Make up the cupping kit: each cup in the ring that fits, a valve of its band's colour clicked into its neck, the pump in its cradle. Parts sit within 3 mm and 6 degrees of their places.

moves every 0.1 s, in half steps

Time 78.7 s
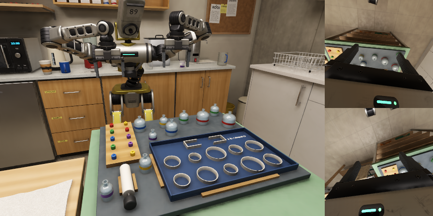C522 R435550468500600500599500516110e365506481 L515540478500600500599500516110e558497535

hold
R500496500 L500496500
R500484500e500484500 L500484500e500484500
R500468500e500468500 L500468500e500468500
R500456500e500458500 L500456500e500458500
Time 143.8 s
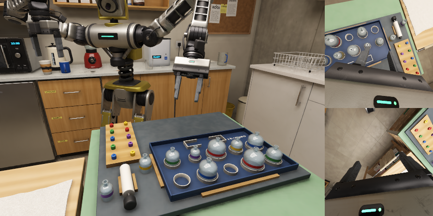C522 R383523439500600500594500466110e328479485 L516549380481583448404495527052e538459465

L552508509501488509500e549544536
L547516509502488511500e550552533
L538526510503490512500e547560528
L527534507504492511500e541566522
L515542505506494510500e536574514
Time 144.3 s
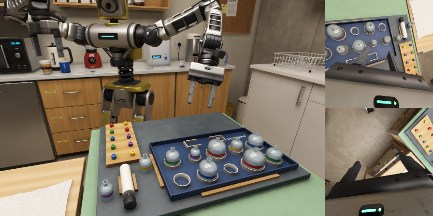C522 R383523439500600500594500466110e328479485 L528555383476582448403483517052e551474474

L501546502506496510500e529574506
L486548497506500510500e521574497
L473548490507504508500e514578485
L460546484506506506500e506574475
L450540478507508503500e499568468
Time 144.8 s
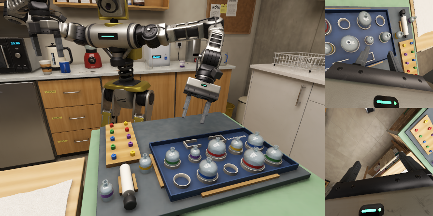C522 R383523439500600500594500466110e328479485 L521568380469583453405474518052e556495472

L444534475505508501500e493560460
L439526471503510498500
L437518468501512495500
L436506463500512493500e478538450
L438498462498512489500e472520445
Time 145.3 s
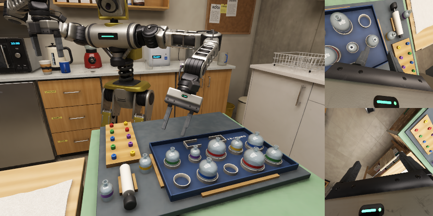C522 R383523439500600500594500466110e328479485 L504573372467585459407477527052e552509460

L441490463497512488500e469512448
L446484464495510487500e471508455
L452482466495510487500e470502457
L457476467495508487500e472492461
L464476470493506488500
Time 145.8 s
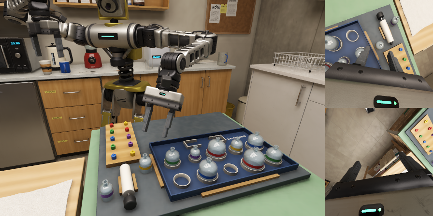C522 R383523439500600500594500466110e328479485 L490568362474587458407491537052e543510447

L472474472493506488500
L478478478494504490500
L481482483495502491500e485486483
L486486488497502495500
L493490492498502497500
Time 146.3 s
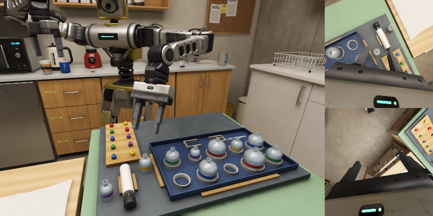C522 R383523439500600500594500466110e328479485 L485563357480587455408500540052e538508441

hold
hold
L500526500
L500556500498500501500
L500576500
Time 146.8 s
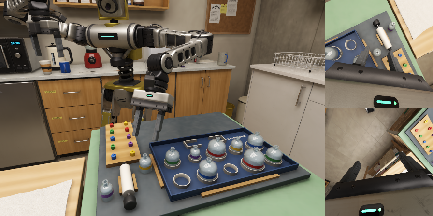C522 R383523439500600500594500466110e328479485 L485569357480587454408500540052e537510441

L500582500
L498578501
L500568500
L500552500
L500538500
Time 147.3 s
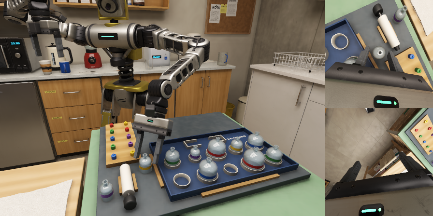C522 R383523439500600500594500466110e328479485 L485588357480586454408500540052e534516439

L500524500
L500516500
hold
L500502500
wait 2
L500500500500500500477
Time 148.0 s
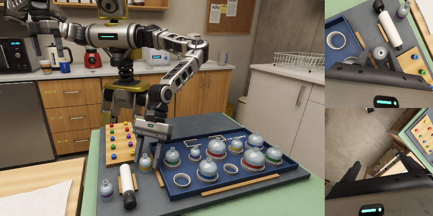C522 R383523439500600500594500466110e328479485 L485592357480586454408500540052e534518438

hold
hold
hold
L502490499
L503474498
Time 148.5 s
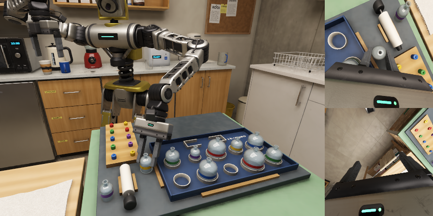C522 R383523439500600500594500466110e328479485 L485591357480586454408500540036e534518438

L519462489500490500490
L547464474500476500500
L567472465500462500500
L572482464500454500500
L571492463500452500500e488494488
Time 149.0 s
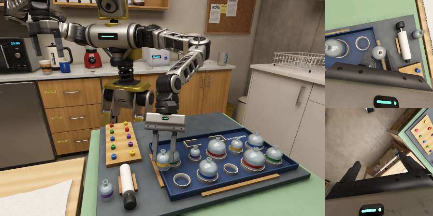C522 R383523439500600500594500466110e328479485 L500583349494586450401500511036e535515439

L573498462500452500500e482498485
L562506468500462500500e481502483
L540520481500480500500
L519518489
L507510496
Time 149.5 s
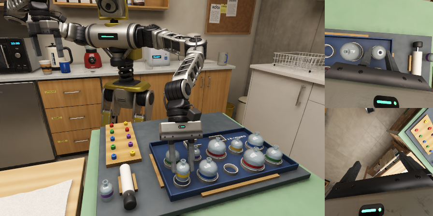C522 R383523439500600500594500466110e328479485 L511586343505586450401499489036e531516436

hold
hold
L498508501
L497516502
L497518502
L500518500
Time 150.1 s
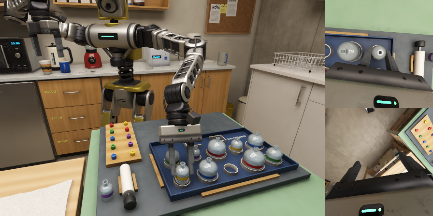C522 R383523439500600500594500466110e328479485 L511589343505586450401499489036e530517435

L500514500
L500510500
hold
L500502500
hold
hold
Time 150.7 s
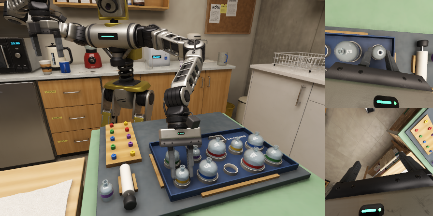C522 R383523439500600500594500466110e328479485 L511591343505586450401500489036e529518435

L500502500500500500510
hold
hold
hold
L500488500
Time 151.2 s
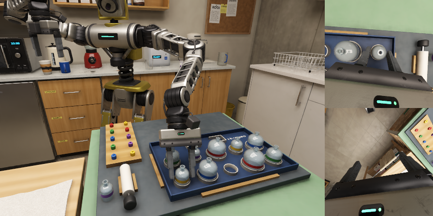C522 R383523439500600500594500466110e328479485 L511591343505586450401500489046e529518435

L499470498
L488450495500502500500
L468434493502508499500
L446436488502514499500
L424456482500518500500
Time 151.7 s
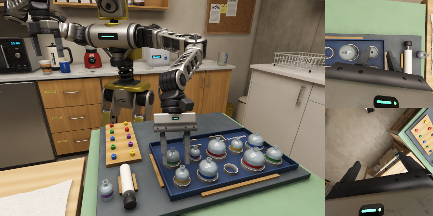C522 R383523439500600500594500466110e328479485 L504578342503587450400500494046e530514434

L412478480500520500500
L408492478500520500500
L407500476500520500500
L406506479500520500500
L408512478500520500500
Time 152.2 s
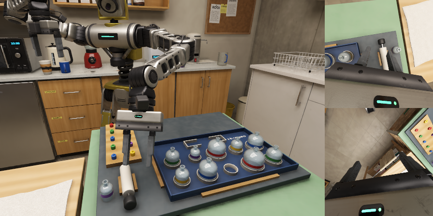C522 R383523439500600500594500466110e328479485 L479575336493587451401500514046e516515426

L409520480500518500500
L425524484500514500500
L452526489
L478520494
L492510498
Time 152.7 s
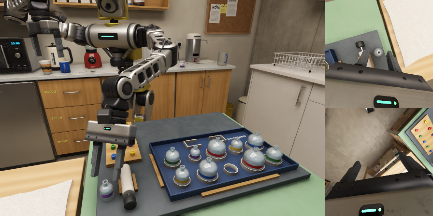C522 R383523439500600500594500466110e328479485 L463581332488587452403500523046e501519422

hold
hold
L498518501500500500497
L498538501
L497546499
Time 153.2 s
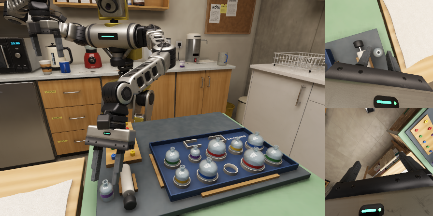C522 R383523439500600500594500466110e328479485 L462586333488587452403500523043e499521422

L499540498
L500528500
L501516502
L500508500
hold
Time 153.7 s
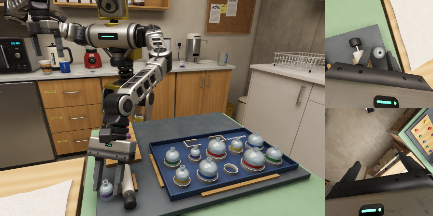C522 R383523439500600500594500466110e328479485 L462592332488587452403500523043e496524423

hold
hold
L500500500500500500480
hold
hold
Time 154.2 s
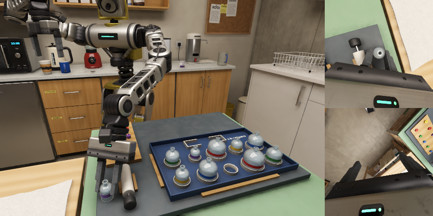C522 R383523439500600500594500466110e328479485 L462592332488587452403500523030e496524423

hold
L501496502
L503476501
L508454502500498500490
L533438508500490500500
L562432514500480500500
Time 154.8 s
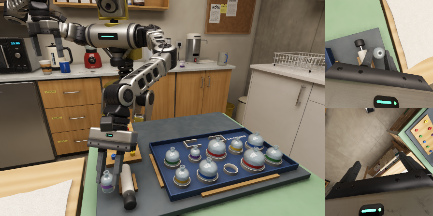C522 R383523439500600500594500466110e328479485 L464586333489587451402500522030e503520423

L587440521500472500500
L597456526500468500500e577464524
L602470528500466500500
L606476526501464502500
L609482526501462502500
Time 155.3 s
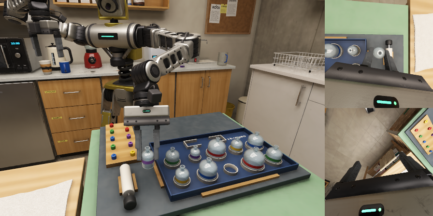C522 R383523439500600500594500466110e328479485 L491572340505586450400500490030e523512430

L607486527500462500500
L607490527500462500500
L608494529502460499500
L610500528502462499500
L607506527500464500500
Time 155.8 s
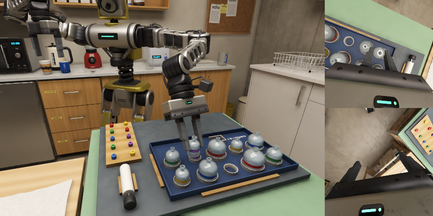C522 R383523439500600500594500466110e328479485 L521570347522587455411500455030e535510438

L607516527500464500500
L602526528500466500500
L589548524500468500500
L574564519499472498500
L544562511501484497500
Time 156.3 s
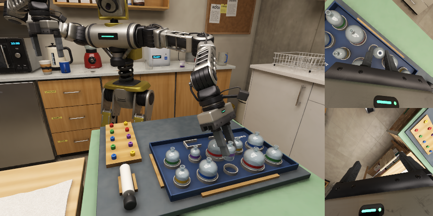C522 R383523439500600500594500466110e328479485 L547580354535587464429499430030e539513442

L517546506500494500500
L504524502500498500500
hold
L499500498
hold
hold
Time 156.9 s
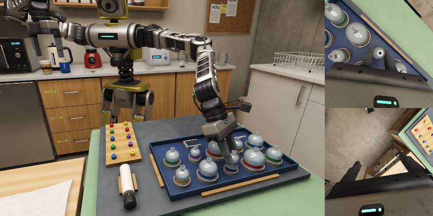C522 R383523439500600500594500466110e328479485 L549586354536587465431500428030e537515441

L499506498
L499514498
L499520498
L500518500
L500514500
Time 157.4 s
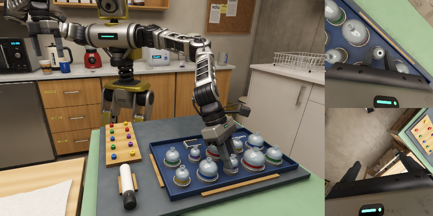C522 R383523439500600500594500466110e328479485 L549590354536587465431500428030e536517440

L500510500
hold
L500502500
hold
hold
L500500500500500500510
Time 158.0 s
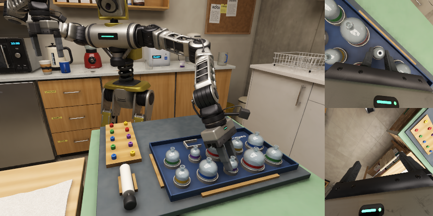C522 R383523439500600500594500466110e328479485 L549591354536587465431500428030e536517440

hold
hold
hold
L500488500
L498468501
L487444510500510500500e528466523
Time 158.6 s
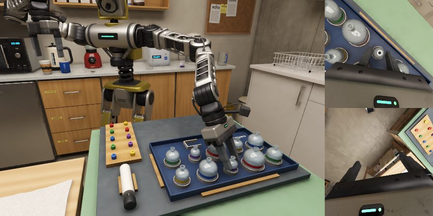C522 R383523439500600500594500466110e328479485 L549589354536587465431500428040e537516441

L468428524500526500500
L446434539500538500500
L428454552500546500500
L418472558500552500500
L413484561500556500500
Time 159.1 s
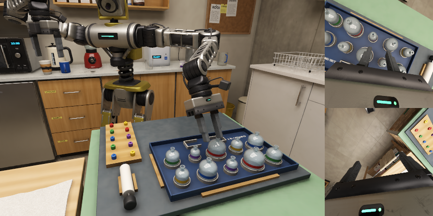C522 R383523439500600500594500466110e328479485 L533573365522586454410500457040e549508455

L412496564503558501500
L411502562503560501500
L411506562500560500500
L414510563500560500500
L416512562501562502500
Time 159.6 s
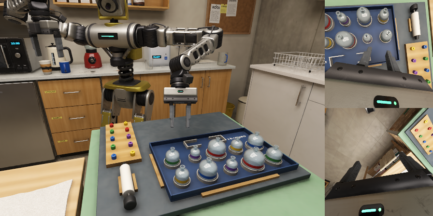C522 R383523439500600500594500466110e328479485 L512573381498586449400501505040e554505465

L416514562501562502500
L416514562500560500500
L414514563502560499500
L413514565503560501500
L412514566501560502500
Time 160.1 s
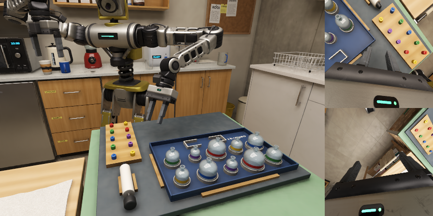C522 R383523439500600500594500466110e328479485 L489577398471587459419501559040e555505466

L412516566500558500500
L414518567500556500500
L415520564500552500500
L415524564502548499500e475520450
L429526556503536501500e471516452
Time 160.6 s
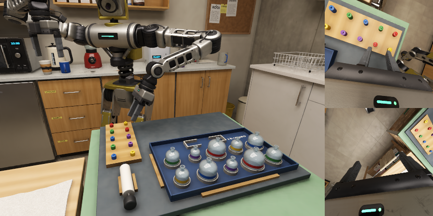C522 R383523439500600500594500466110e328479485 L463582418454587482463500593040e550510457

L452524537501520502500
L475520520
L491510508500502500500
hold
hold
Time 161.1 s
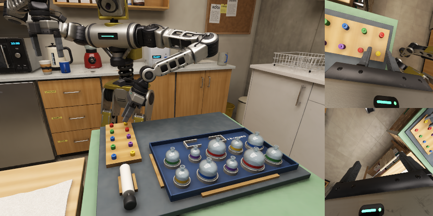C522 R383523439500600500594500466110e328479485 L456586424452587486472500596040e547512452

L500516500500498500490
L498530501
L498528501500500500500
L500516500
hold
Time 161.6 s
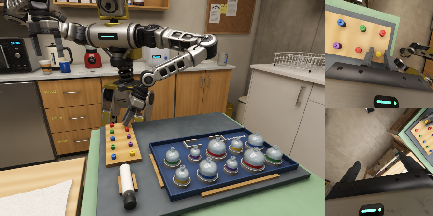C522 R383523439500600500594500466110e328479485 L456591424452587486472500596030e545514451

hold
L500500500
hold
L500500500500500500470
hold
hold
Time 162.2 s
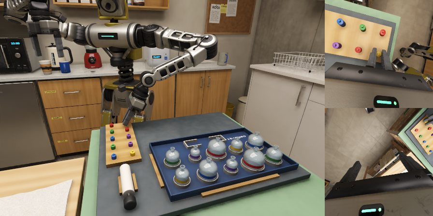C522 R383523439500600500594500466110e328479485 L456592424452587486472500596014e545514451

hold
L500496500
L500478500
L508458498500498500500
L539454484500488500500
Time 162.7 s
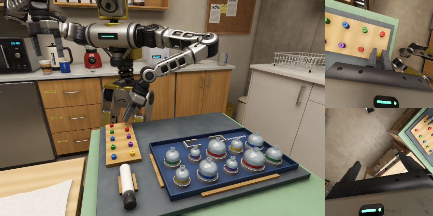C522 R383523439500600500594500466110e328479485 L458586423452587485470500595014e547512452

L574462468500478500500
L594474458500472500500
L601484454500468500500
L603490455500466500500
L603492455500464500500
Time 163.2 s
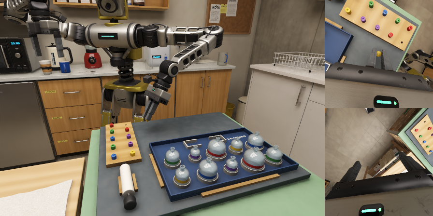C522 R383523439500600500594500466110e328479485 L484580411458586472444500583014e556504469

L603492455500462500500e516488546
L603494455500460500500e511494542
L603494455500460500500
L603494455500460500500
L605492454499460498500
